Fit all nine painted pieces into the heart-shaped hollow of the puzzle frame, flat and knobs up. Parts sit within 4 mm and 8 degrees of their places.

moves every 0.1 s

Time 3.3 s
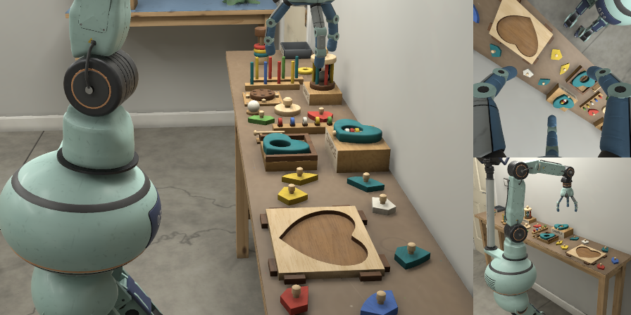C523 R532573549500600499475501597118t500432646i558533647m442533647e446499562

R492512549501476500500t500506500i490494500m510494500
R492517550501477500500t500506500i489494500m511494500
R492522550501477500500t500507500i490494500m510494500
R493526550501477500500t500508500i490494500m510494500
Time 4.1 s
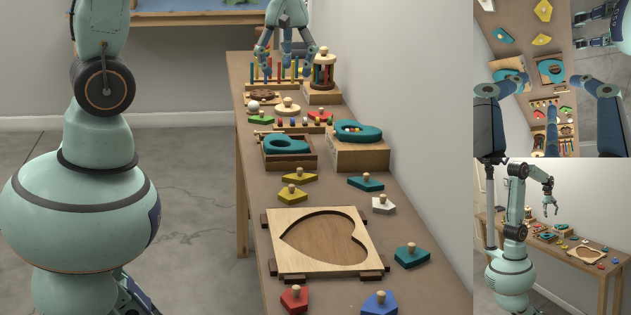C523 R526595593500600499418501558068t500451647i533519647m467519647e450499564

R493540551501476500500t500512500i489494500m511494500
R493540551501477500500t500512500i489494500m511494500
R493539551501477500500t500512500i495497500m506497500
R493536551501476500500t500512500i495497500m505497500
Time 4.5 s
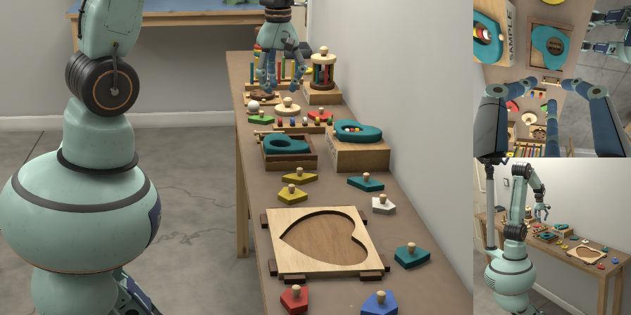C523 R523612615500600499403500525040t500466647i522513647m478513647e461503573

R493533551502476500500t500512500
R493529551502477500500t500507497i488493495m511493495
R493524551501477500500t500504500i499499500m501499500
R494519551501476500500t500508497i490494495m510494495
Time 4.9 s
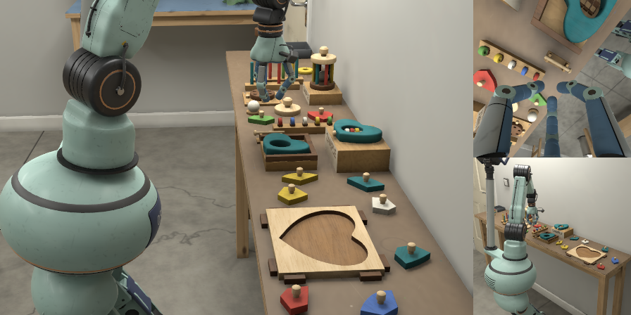C523 R519624637500600499400500490021t500478645i514508645m485508645e470510587

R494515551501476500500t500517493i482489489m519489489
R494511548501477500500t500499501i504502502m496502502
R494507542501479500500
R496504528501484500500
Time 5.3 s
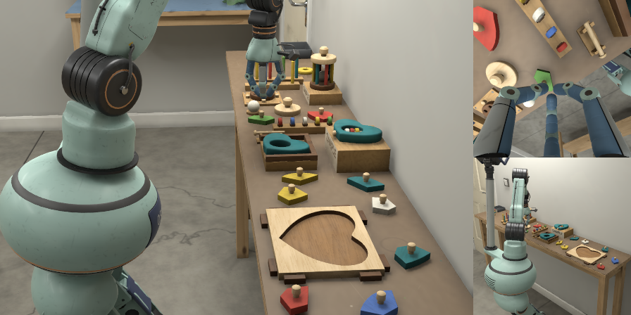C523 R516629658500600499410500457016t500482645i513507645m487507645e474517600

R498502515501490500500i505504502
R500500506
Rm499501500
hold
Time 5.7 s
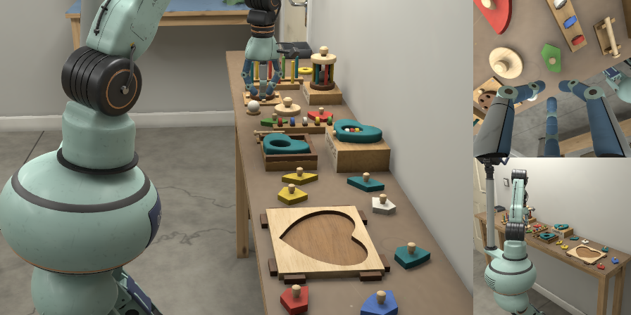C523 R516630662500600500414500449026t500479646i518511647m482510647e474518602

hold
R501500499500504500500
R502500498500509500500
R505500496500518500500
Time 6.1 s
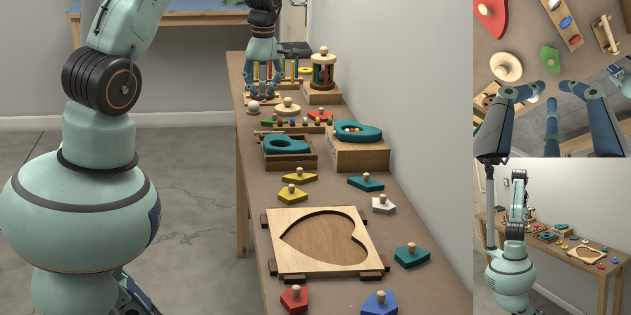C523 R517630661500600500409500458027t500479646i518511647m481510647e475518602

R509500495500527500500
R512500493500531500500
R512500492500532500500
R511500492500532500500
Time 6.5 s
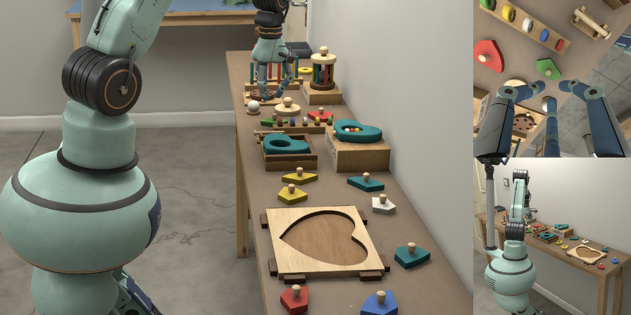C523 R521630658500600500400500503027t500479646i518511647m481511647e476518601

R510500494500530500500
R507500496500522500500
R504500498500513500500
R501500499500506500500
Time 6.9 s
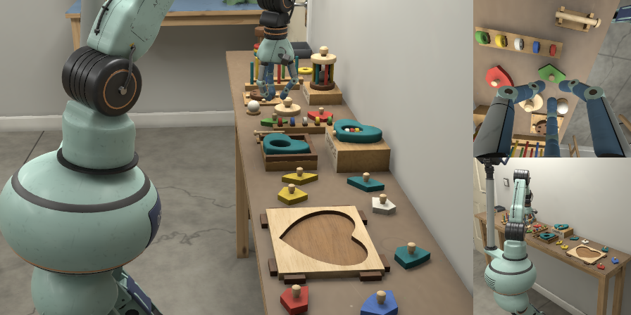C523 R524630657500600500405500531027t500479646i518511647m481511647e477519600

hold
hold
hold
R500508500
R500517501
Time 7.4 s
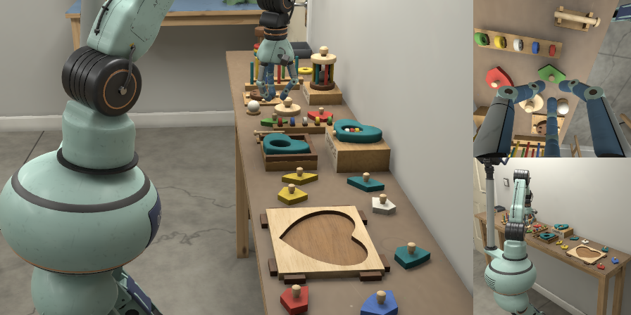C523 R524631656500600500405500531027t500479646i518511647m481511647e478519600

R500523501
R500525500i500499500
R500522500t500506498i492495497m508496497
R500517500t500504500i496497500m504498500
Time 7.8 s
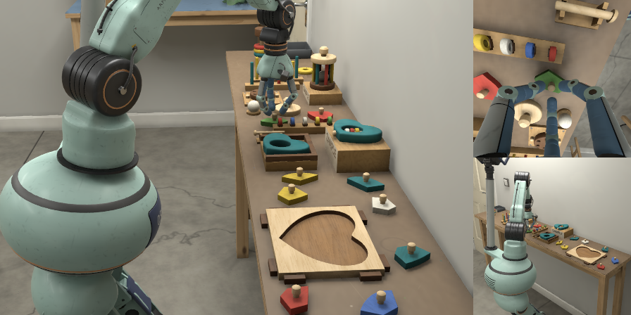C523 R524641657500600500405500531023t500480646i517509646m483510646e481523604

R500511500t500503501i496498501m503498501
R500506500t500502501i499500501m501499501
R500502500t500505498i493496497m506496497
Rt500513494i483490490m517491490
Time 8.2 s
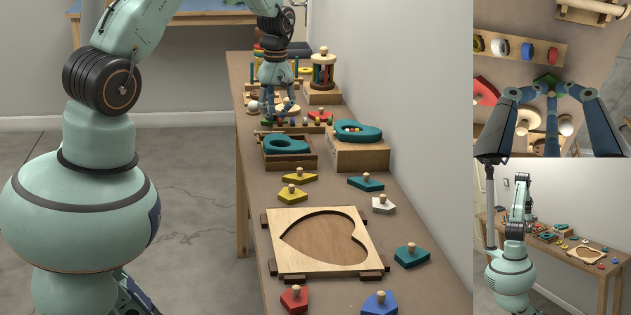C523 R524644657500600500405500531013t500485646i512507646m487507646e482525605

R500500500t500502499i496498498m504498498
Rt500510495i487493492m513493493
Rt500519489i477487483m523487483
Rt500523486i472484478m528484478
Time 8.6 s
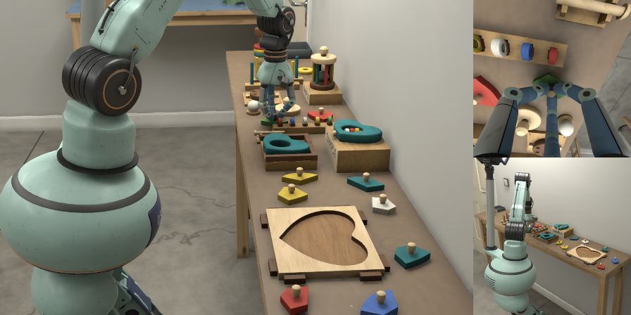C523 R524644657500600500405500531008t500487645i509505645m489506645e482525605

hold
hold
R500490500i474485479
R500478499500501500500t500520488i477487482m524486482
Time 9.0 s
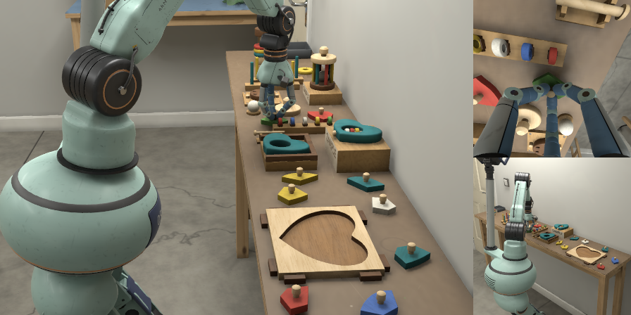C523 R524643657500600500405500531007t500487645i509505644m490506644e481524604

R500463495500505500500t500515492i482490488m519489488
R501455489500512500500
R504466473500524500500t500517491i481489486m521488486
R506485457499534501500t500519489i478487483m524486482
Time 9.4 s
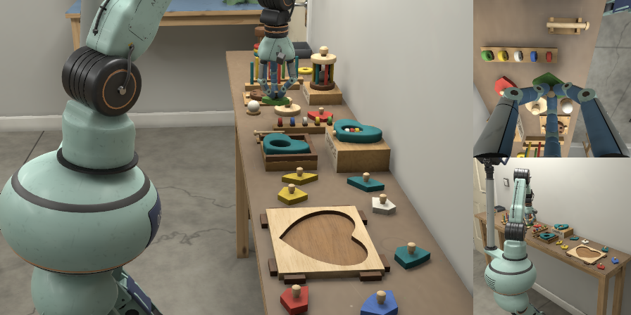C523 R525627651501600501413500549008t500487645i509505645m489506645e476516596

R508495446499540501500t500521487i475485480m526484479
R508499441500542501500t500522486i474485479m527483478
R507500439500542500500
R507500439499542500500
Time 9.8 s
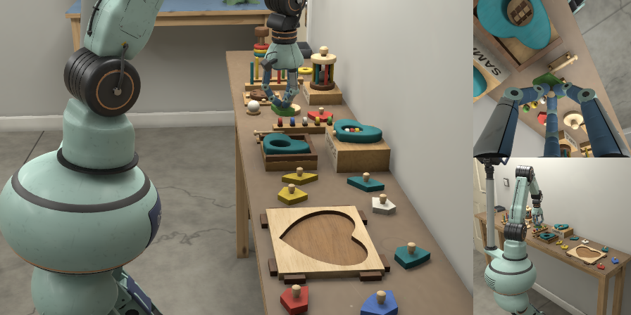C523 R528626626500600501458499591007t500487645i508505645m490506645e473510583

R507500440499542500500
R508501440499542501500
R508500440499542501500
R508500439499542500500
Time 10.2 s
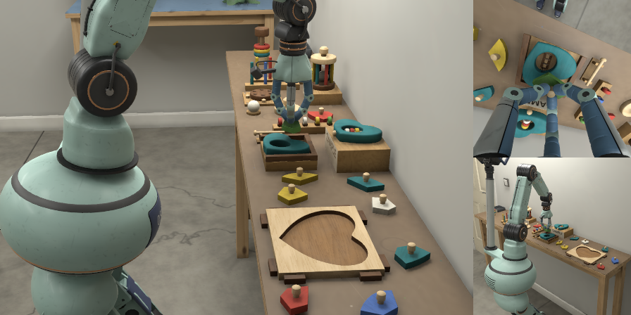C523 R531626600500600501520499598007t500487645i508505645m490506645e470506573

R508500440499542500500
R508500440499542500500
R509500439499542500500
R508500440499541500500
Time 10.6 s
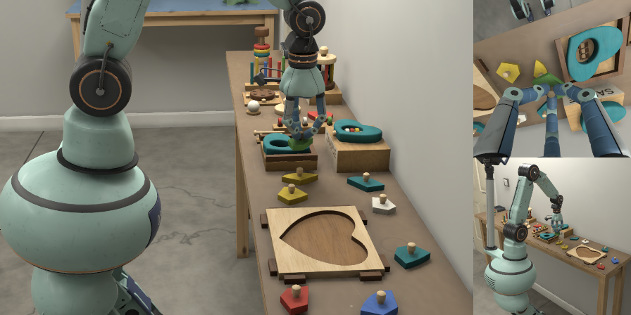C523 R534626573500600501574499567007t500487645i508505645m490506645e469505565

R508500440499542501500
R509500439499542501500
R510500439499542500500
R509500439499542500500
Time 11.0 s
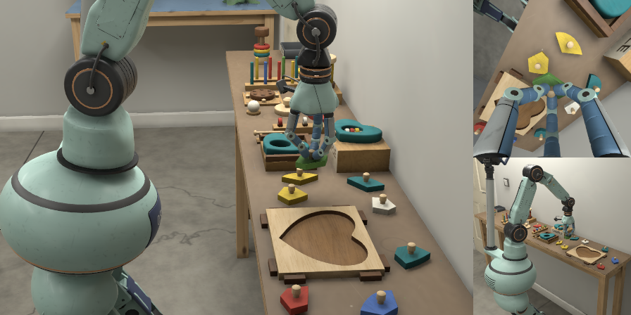C523 R538626547500600501599500511007t500487645i508505645m490506645e472507558

R509500439499542500500
R509503440499542500500
R508515444499541500500
R507526450499539500500
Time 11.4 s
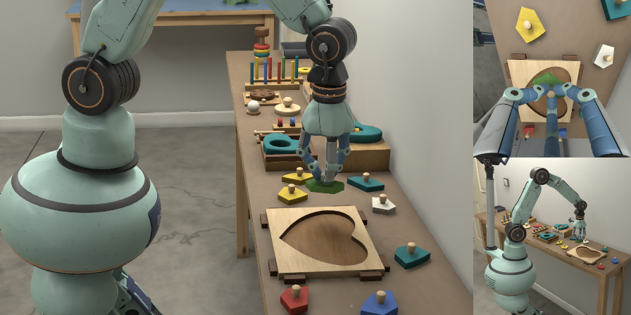C523 R541628521500600501587500450007t500487645i508505645m490506645e478511549

R505529466499529500500
R503524482499517500500
R502514493499507500500
hold
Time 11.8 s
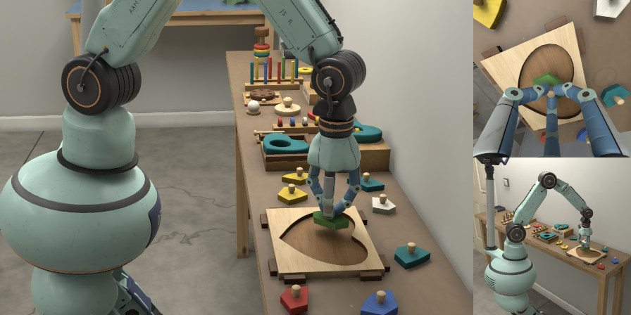C523 R542638511500600500568501426007t500487645i508505645m490506645e485517542

hold
hold
R500501500
R502503500
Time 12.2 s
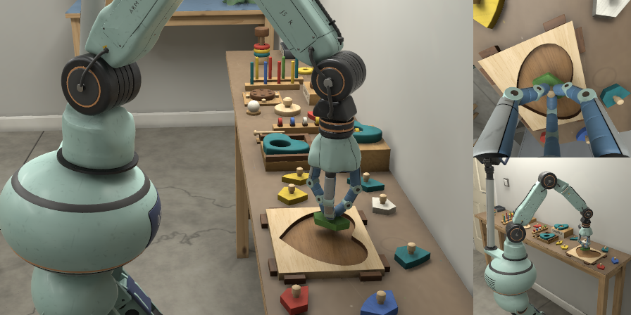C523 R542638511500600500568500427007t500487645i508505645m490506645e485517542

R503505499
R502505499
R500505500
R500505500
